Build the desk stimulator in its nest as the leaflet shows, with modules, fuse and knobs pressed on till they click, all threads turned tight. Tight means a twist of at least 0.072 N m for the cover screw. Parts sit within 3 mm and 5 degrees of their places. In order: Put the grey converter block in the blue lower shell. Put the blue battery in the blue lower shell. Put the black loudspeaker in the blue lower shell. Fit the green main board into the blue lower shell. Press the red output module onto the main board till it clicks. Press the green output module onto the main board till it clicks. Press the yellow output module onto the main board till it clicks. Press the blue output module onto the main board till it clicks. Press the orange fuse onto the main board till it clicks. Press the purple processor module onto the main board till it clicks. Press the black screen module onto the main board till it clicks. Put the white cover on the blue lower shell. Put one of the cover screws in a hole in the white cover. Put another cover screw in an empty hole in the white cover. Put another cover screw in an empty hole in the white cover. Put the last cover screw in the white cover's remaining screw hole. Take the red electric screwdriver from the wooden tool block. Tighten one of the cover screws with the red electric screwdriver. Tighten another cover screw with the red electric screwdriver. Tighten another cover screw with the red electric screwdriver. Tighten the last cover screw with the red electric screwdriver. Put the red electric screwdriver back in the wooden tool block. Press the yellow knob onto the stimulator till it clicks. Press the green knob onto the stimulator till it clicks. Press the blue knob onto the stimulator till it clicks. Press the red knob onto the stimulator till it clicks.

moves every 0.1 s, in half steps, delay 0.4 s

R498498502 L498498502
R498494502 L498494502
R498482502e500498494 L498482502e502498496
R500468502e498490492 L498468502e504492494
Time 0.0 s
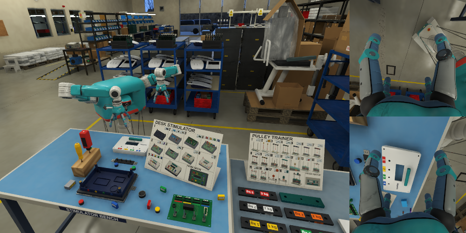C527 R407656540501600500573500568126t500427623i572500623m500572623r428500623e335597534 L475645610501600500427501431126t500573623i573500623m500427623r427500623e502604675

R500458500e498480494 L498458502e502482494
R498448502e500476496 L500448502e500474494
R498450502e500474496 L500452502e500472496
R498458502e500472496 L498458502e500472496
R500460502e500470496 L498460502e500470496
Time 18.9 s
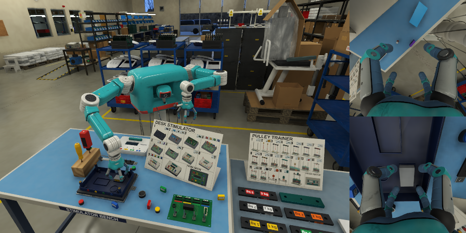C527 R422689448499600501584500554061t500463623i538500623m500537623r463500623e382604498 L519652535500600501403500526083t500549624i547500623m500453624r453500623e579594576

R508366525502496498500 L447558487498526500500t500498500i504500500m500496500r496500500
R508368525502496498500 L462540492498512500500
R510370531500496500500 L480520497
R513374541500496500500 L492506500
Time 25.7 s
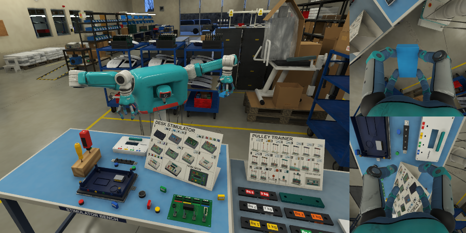C527 R437619489500600500579500561061t500463623i537500623m500537623r463500623e368573511 L587616561500600500400500502052t500533622i533500622m500467622r467500622e608577628

B500500497
B500500492
B500500484
B500500477
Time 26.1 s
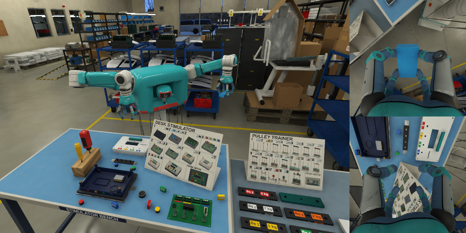C527 R437619489500600500579500561061t500463623i537500623m500537623r463500623e368573511 L587616561500600500400500502052t500533622i533500622m500467622r467500622e608577628

R496496504 B499499471
B499498466
R498498502 L500498500 B500497461
B500496456
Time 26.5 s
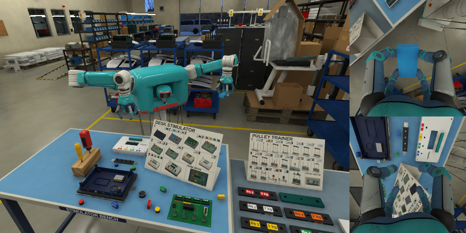C527 R434619490500600500581500559061t500463623i537500623m500537623r463500623e367573513 L586616558500600500400500504052t500533622i533500622m500467622r467500622e608577626

L498498498 B499495451
B499494446
R498496504 B499492441
B499490438
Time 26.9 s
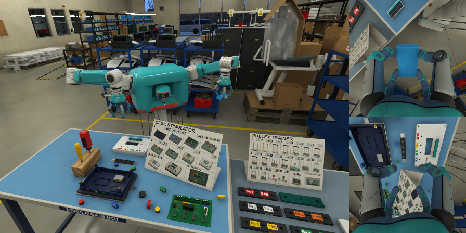C527 R422619496500600500586500550061t500463623i537500623m500537623r463500623e358573524 L580616547500600500401500515052t500533622i533500622m500467622r467500622e609577613

L498498498500502500500 B499488435
R500498502500502500500 B498486432
B497483432
R500498502 B497481428
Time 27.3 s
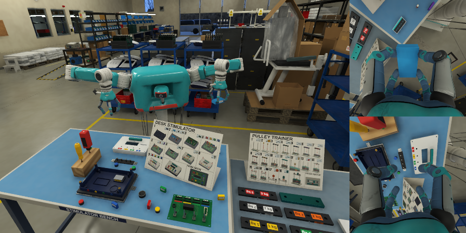C527 R404619506500600500594500535061t500463623i537500623m500537623r463500623e347573544 L569616530500600500405500531052t500533622i533500622m500467622r467500622e609577590

B497478424
B497476424
B496474422
R500496502 L500496500 B496471424
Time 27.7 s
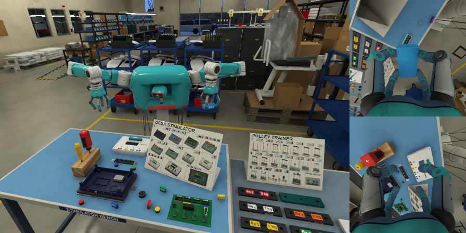C527 R385619522500600500599500513061t500463623i537500623m500537623r463500623e337573571 L551616510500600500414500551052t500533622i533500622m500467622r467500622e603577562

Le500492502 B496467423
B496465421
B497462419
L502498502 B498460413
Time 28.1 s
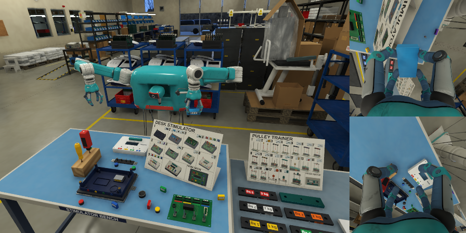C527 R368619545500600500599500489061t500463623i537500623m500537623r463500623e333573604 L525616493500600500429500571052t500533622i533500622m500467622r467500622e589577530

B500457417
B502454421
R500498502 B504452420
B507449434
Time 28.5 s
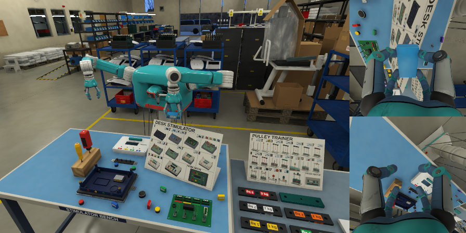C527 R357619572500600500594500465061t500463623i537500623m500537623r463500623e337573636 L497616483500600500449500586052t500533622i533500622m500467622r467500622e568576504

B507447446
B506446449
R504496500 B506443454
R500498500 L502496502 B505441459
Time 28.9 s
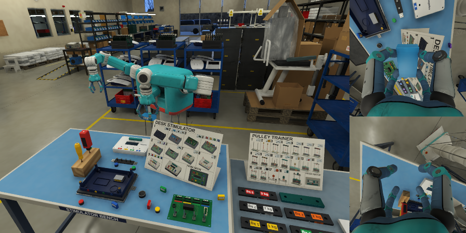C527 R352619604500600500581500441061t500463623i537500623m500537623r463500623e352573672 L463616480500600500474500597052t500533622i533500622m500467622r467500622e537576481

B504439462
B504438467
B503436473
B503434478
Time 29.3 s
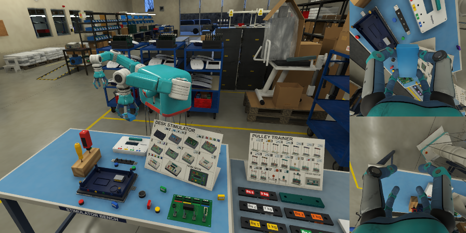C527 R353619626500600500567500426061t500463623i537500623m500537623r463500623e367573694 L436616482500600500494500600052t500533622i533500622m500467622r467500622e508576468

R500498500 B502433482
B501432488
R502496498500498500500 B501431489
B500430487
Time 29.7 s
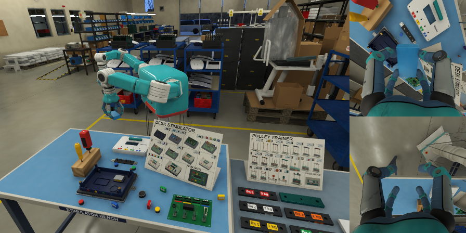C527 R356619642500600500555500416061t500463623i537500623m500537623r463500623e382573708 L416616488500600500510500600052t500533622i533500622m500467622r467500622e484576462

L502496504 B501429501
L502498498500498500500 B500428506
hold
hold
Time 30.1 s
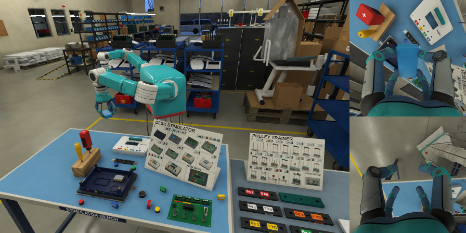C527 R359619651500600500547500412061t500463623i537500623m500537623r463500623e391573714 L405616492500600500519500598052t500533622i533500622m500467622r467500622e469576460

hold
L500496504
hold
hold
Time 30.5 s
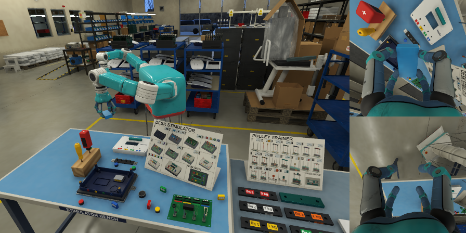C527 R356619647501600500551500414061t500463623i537500623m500537623r463500623e389573713 L408617490501600500514500599052t500533622i533500622m500467622r467500622e471576460

hold
R502498496
hold
hold
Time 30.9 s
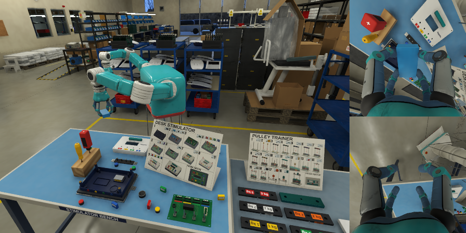C527 R360619655500600500545500411061t500463623i537500623m500537623r463500623e394573717 L402616494500600500521500598052t500533622i533500622m500467622r467500622e464576460

R500500504 L495524486500496500500 B501500499
R498500500 L490558463500488500500
R499496486500498500500 L494584436500476500500
R500496496 L484602431500468500500
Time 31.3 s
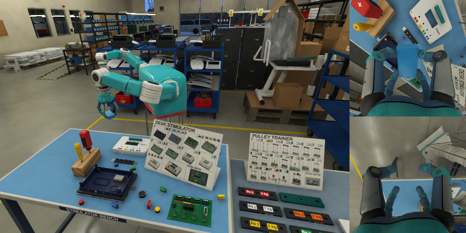C527 R357619646500600500551500414061t500463623i537500623m500537623r463500623e385573712 L410616489500600500513500599052t500533622i533500622m500467622r467500622e475576461

R505498512500500500500 L482602441498466502500
L486604439498464502500
R500496498 L486608429500464500500
L484610427500464500500
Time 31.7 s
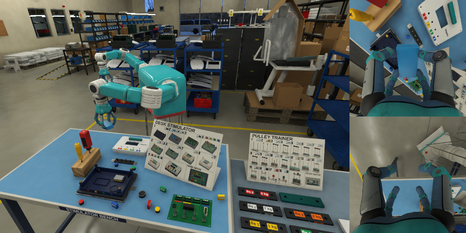C527 R355619644501600500552500415061t500463623i537500623m500537623r463500623e385573711 L407631479501600501500499600052t500533622i533500622m500467622r467500622e476581459

L484606433500464502500e484546501
L486602437500466502500e480546505
L488598439498468502500i463501481m501536481r537501481
L487590445498474502500
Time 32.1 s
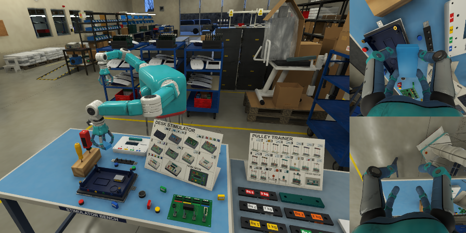C527 R356619645501600500552500415061t500463623i537500623m500537623r463500623e385573711 L403655465501600500474500597052t500533622i533500622m500467622r467500622e474591457

L490572459500484502500
L495556476
L499534488498498500500
L500518496
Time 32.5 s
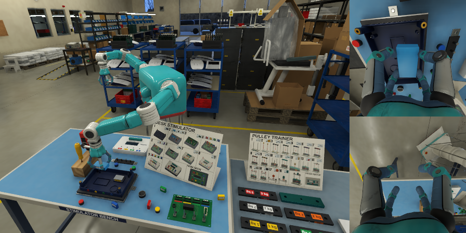C527 R356619646501600500552500415061t500463623i537500623m500537623r463500623e385574711 L400678451500600500451500587052t500533622i533500622m500467622r467500622e470602458

R502498500 L500508502i463501481m501537481r537501481
L502502502500500502500i463501481m501537481r537501481
Li463501481m501537481r537501481
Li463501481m501536481r537501481
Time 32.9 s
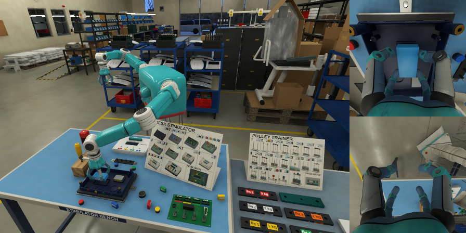C527 R356619646501600500552500415061t500463623i537500623m500537623r463500623e385573711 L399689446500600500446500584052t500533622i533500622m500467622r467500622e465610460

Li463501481m501536481r537501481
L500496500i463501481m501536481r537501481
Li463501481m501536481r537501481
Li463501481m501537481r537501481
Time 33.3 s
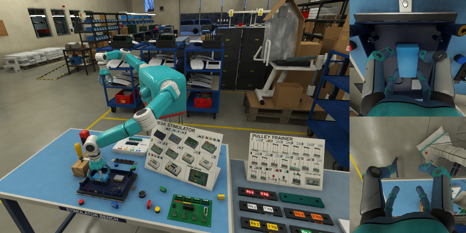C527 R356619646501600500552500415061t500463623i537500623m500537623r463500623e385573711 L399690446499600500446500584052t500533622i533500622m500467622r467500622e465611461

Li463501481m501537481r537501481
R502498502 L500496502i463501481m501537481r537501481
L500498500i463501481m501536481r537501481
L504500498i463501481m501536481r537501481
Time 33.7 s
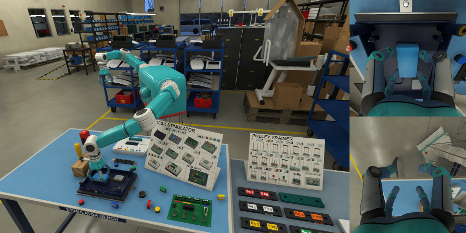C527 R356619646501600500552500415061t500463623i537500623m500537623r463500623e385573711 L399690446499600500446500584052t500533622i533500622m500467622r467500622e465611461

L506502496i463501481m501536481r537501481
L506502496i463501481m501536481r537501481
L504504498i463501481m501537481r537501481
L502504500i463501481m501537481r537501481
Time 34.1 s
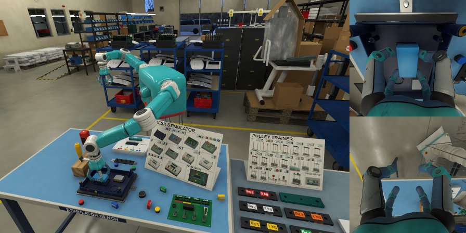C527 R356619646501600500552500415061t500463623i537500623m500537623r463500623e385573711 L399690446499600500446500584052t500533622i533500622m500467622r467500622e465612461

L502506500i463501481m501537481r537501481
L502506500i463501481m501536481r537501481
L502508500i463501481m501536481r537501481
L502508502i463501481m501536481r537501481
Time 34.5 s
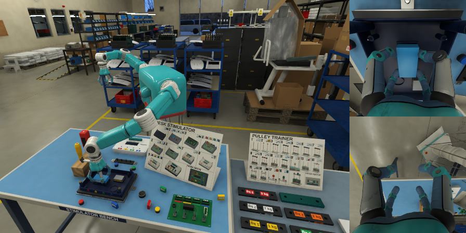C527 R356619646501600500552500415061t500463623i537500623m500537623r463500623e385573711 L400692445499600500446500584052t500533622i533500622m500467622r467500622e466612461

L502506502500498500500i463501481m501537481r537501481
L500506500i463501481m501537481r537501481
L502506500500500500500i463501481m501537481r537501481
L502508500i463501481m501536481r537501481
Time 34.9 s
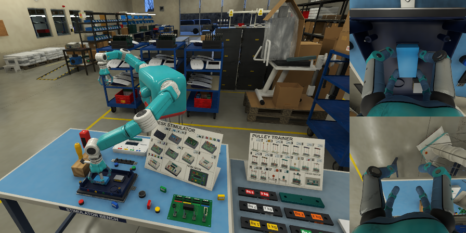C527 R356619646501600500552500415061t500463623i537500623m500537623r463500623e385573711 L400694445499600500446500584052t500533622i533500622m500467622r467500622e465613461

L502512500i463501481m502537481r537501481
L502498500i463501481m502537481r537501481 B500500500
Li463501481m502537481r537501481
Li463501481m502537481r537501481
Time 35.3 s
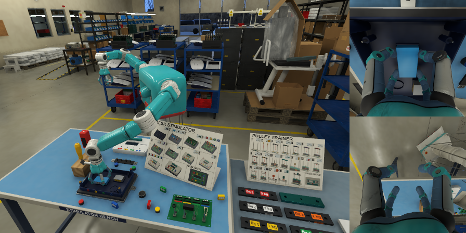C527 R356619646501600500552500415061t500463623i537500623m500537623r463500623e385573711 L400695445499600500446500584052t500533622i533500622m500467622r467500622e465614461

Li463501481m502537481r537501481
Li463501481m502537481r537501481
Li463501481m502537481r537501481
Lt500482494i472501489m501528489r528501489
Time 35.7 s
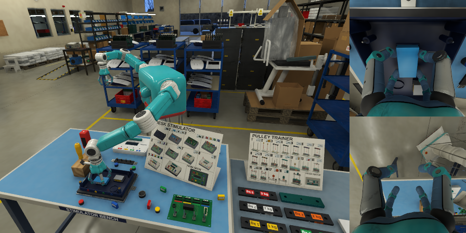C527 R355620646501600500552500415061t500463623i537500623m500537623r463500623e385573711 L400695445500600500446500584052t500533622i533500622m500467622r467500622e464614461

Lt500494499i491500498m500509498r509500498
Lt500501500i501500500m500499500r499500500
Lt500502500i502500500m500498500r498500500
Lt500503500i503500500m500497500r497500500
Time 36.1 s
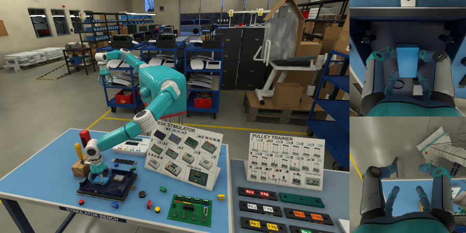C527 R356619646501600500552500415061t500463623i537500623m500537623r463500623e385573711 L400695445499600500446500584052t500533622i533500622m500467622r467500622e465614461

Lt500504500i504500500m500496500r496500500
Lt500507500i507500500m500492500r493500500
Lt500507500i507500500m500491500r492500500
Lt500504501i504500501m500493501r495500501
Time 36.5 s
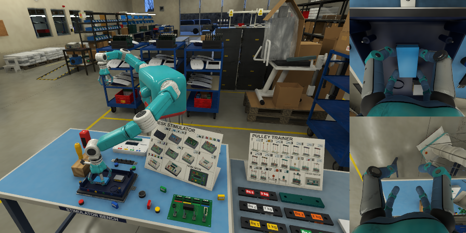C527 R356619646501600500552500415061t500463623i537500623m500537623r463500623e385573711 L400695445499600500446500584058t500535622i536500623m500465622r464500622e465614461

Lm500498501r498500501
L502492502
L502478502r501500500
L500462500
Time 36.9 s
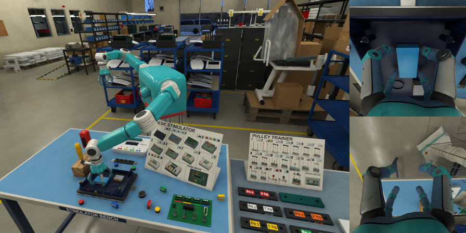C527 R356619646501600500552500415061t500463623i537500623m500537623r463500623e385573711 L400695445499600500446500584072t500543623i542500623m500458622r457500623e465614461

L500452500
L502452502
L502470500
L502490500
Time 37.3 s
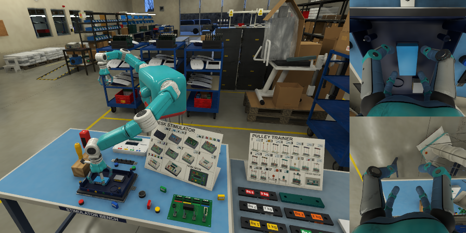C527 R356619646501600500552500415061t500463623i537500623m500537623r463500623e385573711 L400693445499600500446500584073t500543623i543500624m500457623r457500623e465613461

hold
hold
L531484488500496500500t500495500i495500500m500505500r505500500
L566472472500490500500t500491500i492500500m500509500r508500500
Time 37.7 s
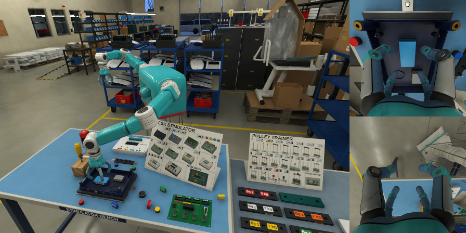C527 R356619646501600500552500415061t500463623i537500623m500537623r463500623e385573711 L400685445499600500446500584073t500543624i543500624m500457623r457500623e467609460

L597466458500480500500t500490498i485500497m500515497r515500497
L613468449502472500500t500497500i497500500m500503500r503500500
L620474445502468500500t500496500i496500500m500504500r504500500
L620482445500466498500t500486496i482500494m500518495r517500495
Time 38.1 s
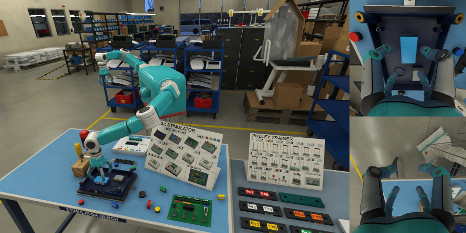C527 R355620646501600500552500415061t500463623i537500623m500537623r463500623e385573711 L404683443499600500444500583069t500541624i541500624m500459623r459500623e469608459

L622490443500468498500t500497500i498500500m500502500r502500500
L622496445500468500500t500490497i485500496m500515496r515500496
L617498449500470500500t500506502i508500503m500492503r493500503
L605498452500474500500m500493502
